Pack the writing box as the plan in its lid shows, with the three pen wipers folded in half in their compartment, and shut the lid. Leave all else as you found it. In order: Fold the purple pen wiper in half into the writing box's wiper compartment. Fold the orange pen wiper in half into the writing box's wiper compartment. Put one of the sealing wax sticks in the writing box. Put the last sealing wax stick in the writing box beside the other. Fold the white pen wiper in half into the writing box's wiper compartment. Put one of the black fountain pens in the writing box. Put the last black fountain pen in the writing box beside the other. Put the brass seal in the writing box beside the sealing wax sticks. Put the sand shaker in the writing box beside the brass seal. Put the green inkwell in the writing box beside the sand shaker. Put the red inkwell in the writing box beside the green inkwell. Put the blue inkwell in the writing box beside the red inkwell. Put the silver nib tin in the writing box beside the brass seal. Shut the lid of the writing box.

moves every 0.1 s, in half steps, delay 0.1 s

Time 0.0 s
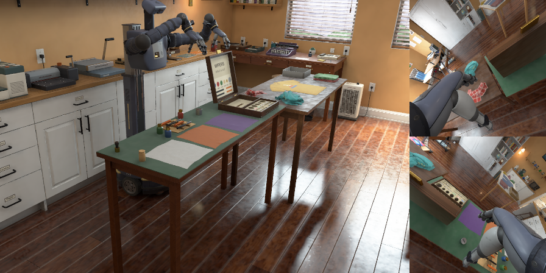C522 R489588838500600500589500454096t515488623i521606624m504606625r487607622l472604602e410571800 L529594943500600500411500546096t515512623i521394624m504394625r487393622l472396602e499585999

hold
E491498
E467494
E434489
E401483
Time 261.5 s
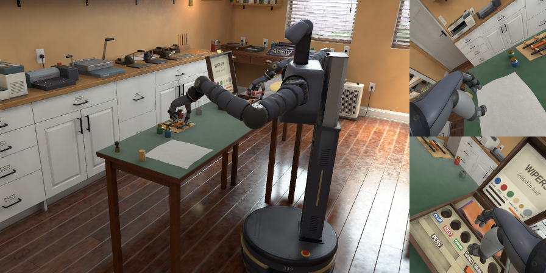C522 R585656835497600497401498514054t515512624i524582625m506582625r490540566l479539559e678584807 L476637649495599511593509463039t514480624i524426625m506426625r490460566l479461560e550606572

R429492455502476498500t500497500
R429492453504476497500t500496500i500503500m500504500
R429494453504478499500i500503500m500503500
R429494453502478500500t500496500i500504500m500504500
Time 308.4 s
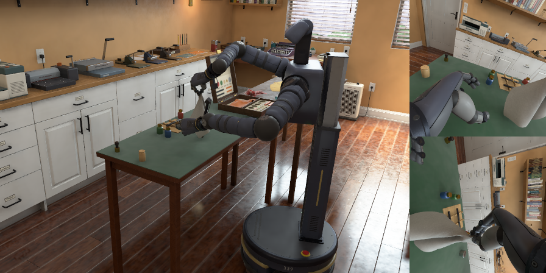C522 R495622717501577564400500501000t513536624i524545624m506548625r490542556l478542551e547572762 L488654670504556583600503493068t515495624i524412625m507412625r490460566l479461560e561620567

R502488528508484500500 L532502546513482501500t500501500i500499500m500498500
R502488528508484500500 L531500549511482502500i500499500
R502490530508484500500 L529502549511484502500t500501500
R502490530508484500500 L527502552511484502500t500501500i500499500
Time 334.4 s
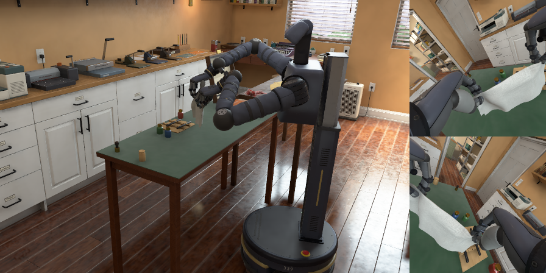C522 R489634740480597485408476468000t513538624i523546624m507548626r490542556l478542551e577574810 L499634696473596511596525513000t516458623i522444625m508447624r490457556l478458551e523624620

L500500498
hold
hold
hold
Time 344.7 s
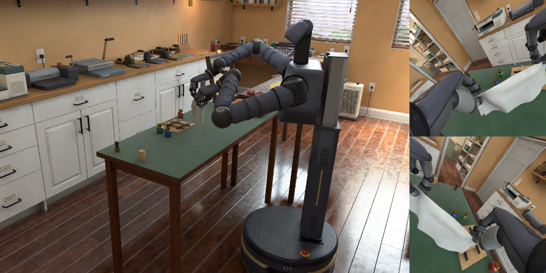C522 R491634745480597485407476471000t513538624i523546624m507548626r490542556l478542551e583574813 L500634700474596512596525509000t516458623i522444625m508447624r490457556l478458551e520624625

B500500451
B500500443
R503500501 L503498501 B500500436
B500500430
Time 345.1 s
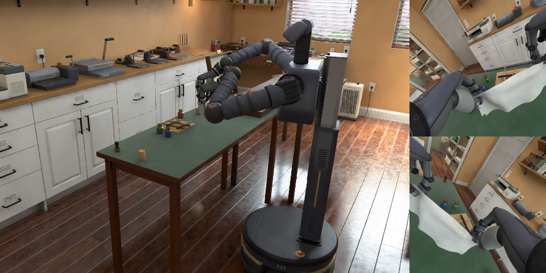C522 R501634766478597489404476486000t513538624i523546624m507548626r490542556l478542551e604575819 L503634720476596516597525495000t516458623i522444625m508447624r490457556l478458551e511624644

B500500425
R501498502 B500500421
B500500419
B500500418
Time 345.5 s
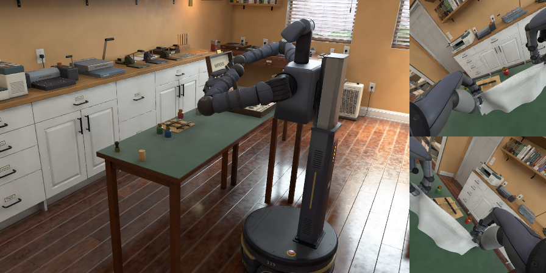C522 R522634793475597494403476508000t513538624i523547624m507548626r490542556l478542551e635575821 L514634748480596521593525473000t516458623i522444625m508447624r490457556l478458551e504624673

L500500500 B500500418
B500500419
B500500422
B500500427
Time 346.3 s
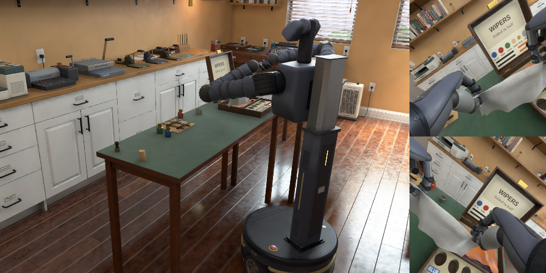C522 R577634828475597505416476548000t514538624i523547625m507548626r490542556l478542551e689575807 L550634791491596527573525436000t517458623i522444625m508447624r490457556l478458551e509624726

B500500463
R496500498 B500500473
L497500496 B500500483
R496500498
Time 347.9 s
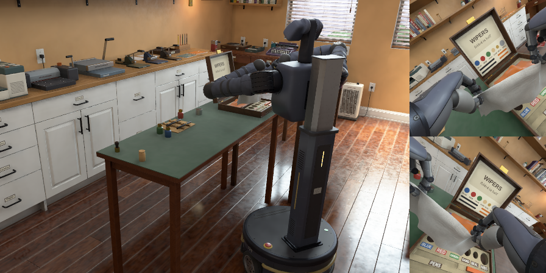C522 R591634833476597507421476556000t514538624i523547625m507548626r490542556l478542551e699575801 L561634799494596528566525429000t517458623i522444625m508447624r490457556l478458551e512624735

R495500511 L496500509
R491500520501498503500 L494500519501498503500
R487502529 L491500527503496503500
R484502537503496503500 L488500534503496503500
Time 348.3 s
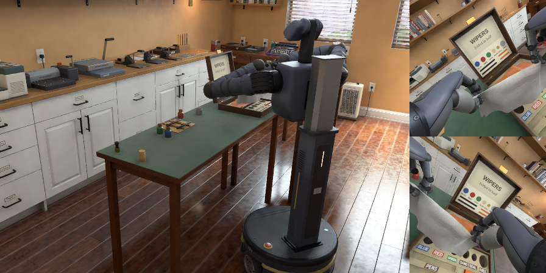C522 R589634837475596508421475556000t514538624i523547625m507548626r490542556l478542551e697575802 L559634802492596528567526430000t517458623i522444625m508447624r490457556l478458551e513624736

R482502542503496503500 L488500538503496503500
R481502544502496505500 L487502540503496503500
R483502545502496505500e475508509 L487504540503496503500
R483504545503496503500 L486504538503496503500
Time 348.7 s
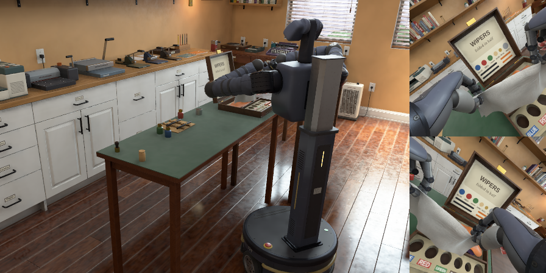C522 R585635846471596508420472553000t514538624i523547625m507548626r490542556l478542551e692577804 L556634811489595530568529433000t517458623i522444625m508447624r490457556l478458551e515623738

R481502544503496503500 L486504538504496502500
R480504541502496505500 L488504538504496502500e507492509
R481504544 L488504538503496503500
R483504545503496503500 L488502538503494503500
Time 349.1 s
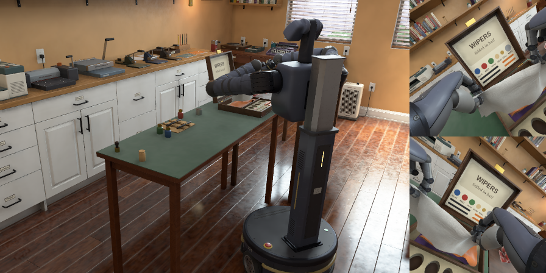C522 R581635855469595509419469550000t514538624i523547625m507548626r490542556l478542551e687583806 L553635819486594531569531435000t517458623i522444625m508447624r490457556l478458551e516622740

R481502544503496503500 L488504538503494503500
R479504543503496503500 L488504538503496503500
R479504543503496503500 L489506536503496503500
R482506542503496503500 L489506536503496503500
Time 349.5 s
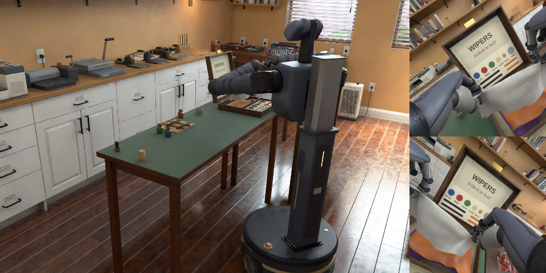C522 R577636865466594509418466547000t514538624i523547625m507548626r490542556l478542551e680592809 L551636828483593532571534439000t517458623i522444625m508447624r490457556l478458551e519621743

R482506542503498503500 L489506536501494503500
R479506543503498503500 L489508536501494503500
R479506543503496503500 L489508536503496503500e514494513
R479508543503496503500 L489508536503496503500e514492513
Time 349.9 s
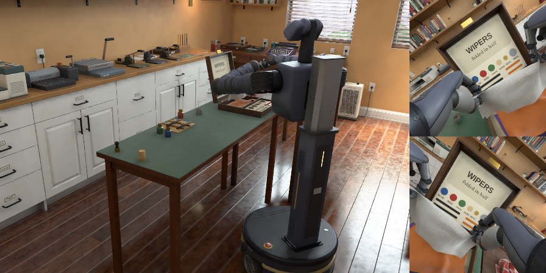C522 R572638874464593509418464544000t514538624i523547625m507548626r490542556l478542551e670600809 L548638836480593532573536441000t517458623i522444625m508447624r490457556l478458551e523620746

R480506541503496503500 L489508535503496503500e518494514
R482506538503498503500 L491510531503496503500e520498515
R484506532501498503500 L493508527504496502500e515498511
R488504523 L494506519502496501500
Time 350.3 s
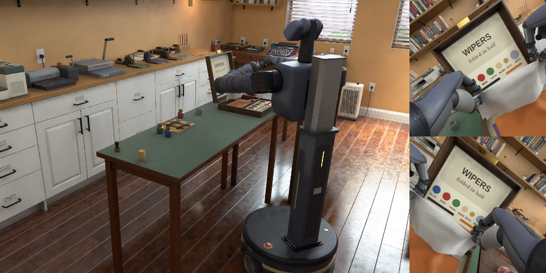C522 R569639882462592509417462541000t514538624i523547625m507548626r490542556l478542551e655604807 L546640843477592533574539444000t517458623i522444625m508447624r490457556l478458551e527619749

R494502515502500501500 L495502511
R499500508502500501500 L500500504
R501500503
hold
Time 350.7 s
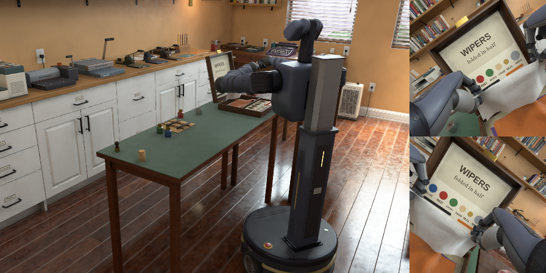C522 R567639884461592509418461541000t514538624i523547625m507548626r490542556l478542551e648604805 L546640844476592533574539445000t517458623i522444625m508447624r490457556l478458551e528619750

hold
L498500499
hold
hold
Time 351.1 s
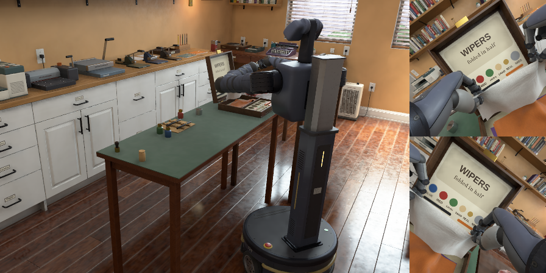C522 R568640884461592510418461541000t514538624i523547625m507548626r490542556l478542551e649604805 L545640844476591533574539445000t517458623i522444625m508447624r490457556l478458551e528619750

hold
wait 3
R498498499501502503500 L497500501501502503500
R497500501501504503500 L494502504503504503500
R496502505502506505500 L489506506505506504500
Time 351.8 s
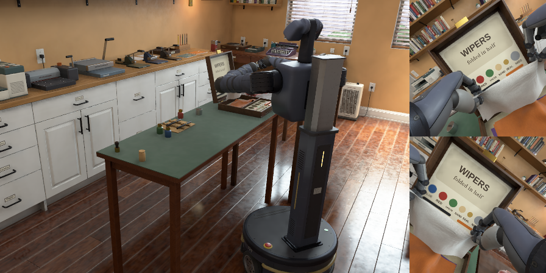C522 R567640884460591510419460542000t514538624i523547625m507548626r490542556l478542551e650604806 L545641845475591534573540445000t517458623i522444625m508447624r490457556l478458551e527619750

R491500505503508508500 L485510509506508507500
R492500503506508507500 L486514507506508507500
R495504502504506506500 L489516504504506506500
R497512503502504505500 L494522504503504503500
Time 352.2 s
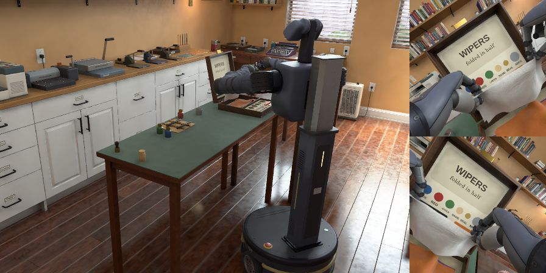C522 R566640885457589515423455545000t514538624i523547625m507548626r490542556l478542551e654606806 L542643846473588538568545442000t517458623i522444625m508447624r490457556l478458551e525621747

R497520501t505529486 L497524503
R497528501501500503500 L497528501502500501500
R498532499 L498530499
R501532498 L500528500
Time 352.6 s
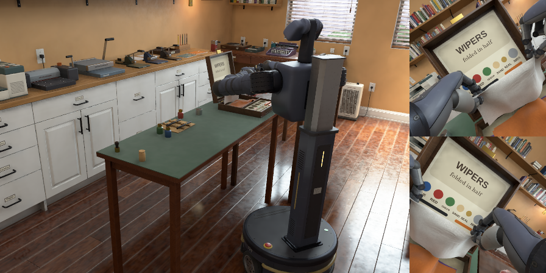C522 R565645886455588516424453545000t514538624i523547625m507548626r490542556l478542551e653610806 L541649847473588539567547443000t517458623i522444625m508447624r490457556l478458551e525624746

R503526497 L504524500
R506524496501500498500 L508520497
R509518495499500497500 L509516493498500499500
R509512495 L507510494
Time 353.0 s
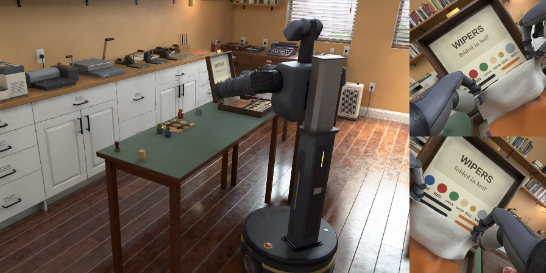C522 R566650885456588516424454545000t514538624i523547625m507548626r490542556l478542551e654613806 L542654846473588539567546442000t517458623i522444625m508447624r490457556l478458551e526627746

R506506496 L506506496
hold
hold
R500500500 L500500500
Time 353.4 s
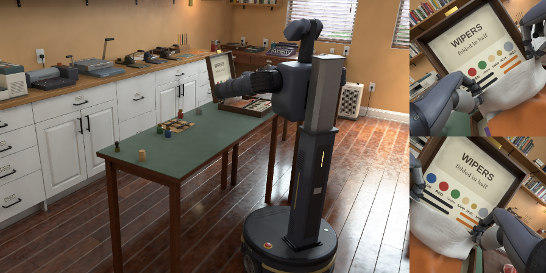C522 R567651885456589515423454545000t514538624i523547625m507548626r490542556l478542551e655613806 L543655846473588539567546442000t517458623i522444625m508447624r490457556l478458551e526627746

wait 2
R503500497 L503500497
R506502496499498497500 L506500496499498497500
R514502493499496497500 L511500494497496497500e504494506
R517502490499496497500e527492507 L516500489497496497500
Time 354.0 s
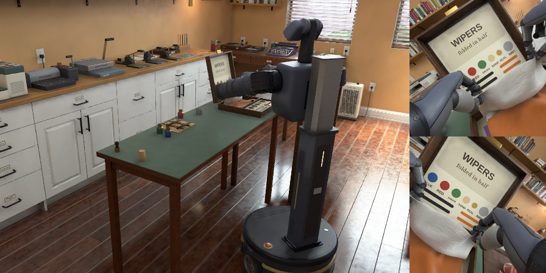C522 R568652884457589514422455544000t514538624i523547625m507548626r490542556l478542551e657613806 L544655845474589538569544443000t517458623i522444625m508447624r490457556l478458551e527627747

R523506486497496497500 L521500487497496497500
R527506483497496497500 L524502484497496497500
R527508483497498497500 L524504484
R526510485499500497500 L526504485499500497500
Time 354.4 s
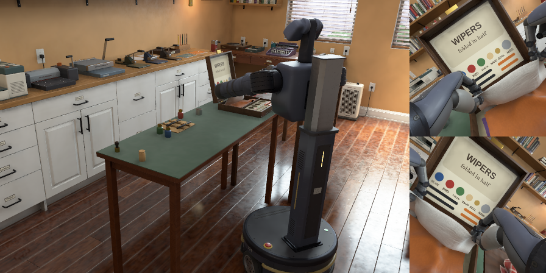C522 R574653880459590512420458543000t514538624i523547625m507548626r490542556l478542551e666612808 L549655842475590536571542444000t517458623i522444625m508447624r490457556l478458551e528628747

R522508485499500497500 L523506486499500497500
R519508486 L518506488
R513504490 L512504492498500499500
R509504495 L507504494
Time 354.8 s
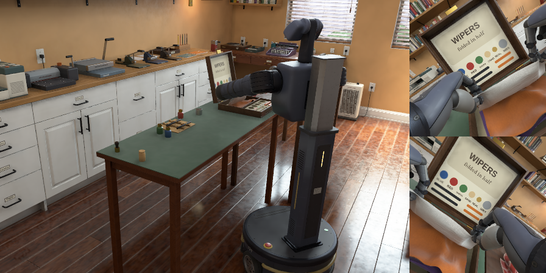C522 R578655878460591512420459544000t514538624i523547625m507548626r490542556l478542551e673612808 L553656839476591535572541443000t517458623i522444625m508447624r490457556l478458551e529629747

R503502497 L503502497
hold
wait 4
R503502499 L503502499
R503506497 L503506499
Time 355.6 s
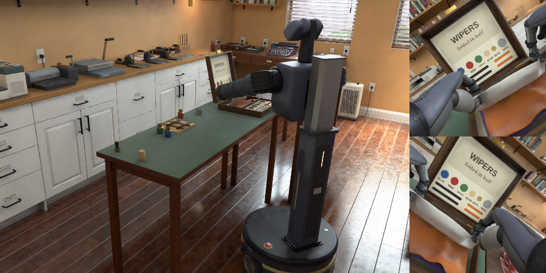C522 R578655878460591512420459544000t514538624i523547625m507548626r490542556l478542551e673612808 L554657839476591535572540443000t517458623i522444625m508447624r490457556l478458551e530629747

R506512496501498498500 L506512496500498500500
R509516495499498497500 L509518495
R511520494 L511522494499498497500
R512524492498498499500 L512524492
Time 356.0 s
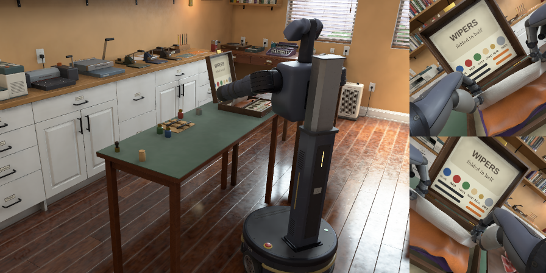C522 R580659877461592511419461543000t514538624i523547625m507548626r490542556l478542551e675614808 L556661838477591534573540444000t517458623i522444625m508447624r490457556l478458551e531631747

R512526492 L512524492
R511526494499500497500 L512524492498500499500
R509526493 L509524493
R509526493 L509524493
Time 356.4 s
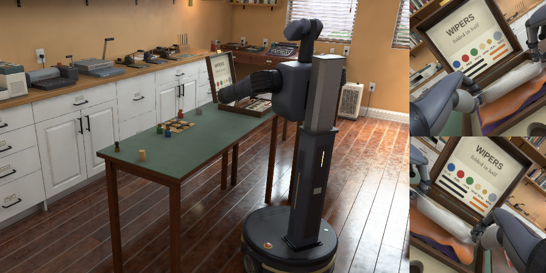C522 R582664875462592510418462543000t514538624i523547625m507548626r490542556l478542551e677617807 L558666837477592533573538444000t517458623i522444625m508447624r490457556l478458551e533634747

R509524493 L509522495e503506499
R507520494498500499500e504504500 L509518495499500497500e502502501
R505514498e499498502 L505512498
R503508499 L503508497
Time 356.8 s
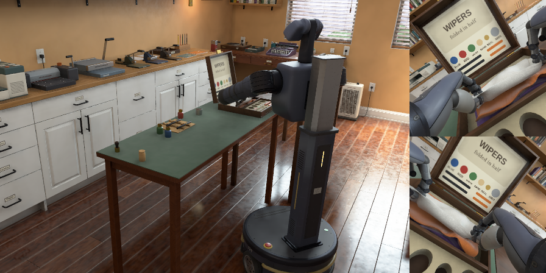C522 R584669874463592509418463543000t514538624i523547625m507548626r490542556l478542551e678618807 L560670836478592533574537444000t517458623i522444625m508447624r490457556l478458551e533635747

L501504498
hold
hold
hold
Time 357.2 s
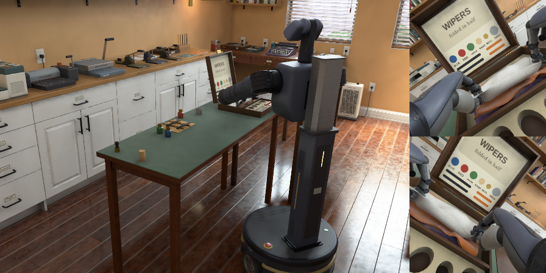C522 R584669874463592509418463543000t514538624i523547625m507548626r490542556l478542551e678618807 L560670836478592533574537444000t517458623i522444625m508447624r490457556l478458551e533636746

hold
hold
R506496496 L503498499
R513492490501498498500 L506496496
R517490490 L509496495
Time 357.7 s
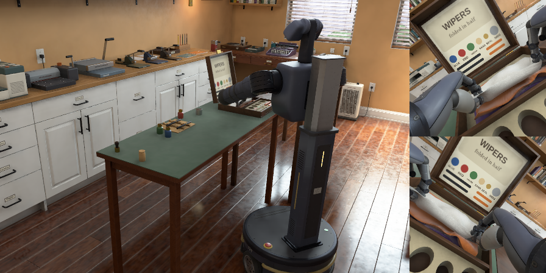C522 R585669873463592509418463543000t514538624i523547625m507548626r490542556l478542551e680617807 L560670835478592532574537444000t517458623i522444625m508447624r490457556l478458551e533636746

R516490489 L507496494
hold
R503498499
R500500500 L500500500
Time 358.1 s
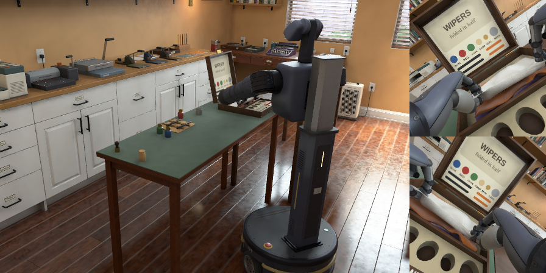C522 R588667872464593509417463542000t514538624i523547625m507548626r490542556l478542551e683616807 L561669835478592533574537444000t517458623i522444625m508447624r490457556l478458551e533636747

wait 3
R500498500
hold
R502498501
hold
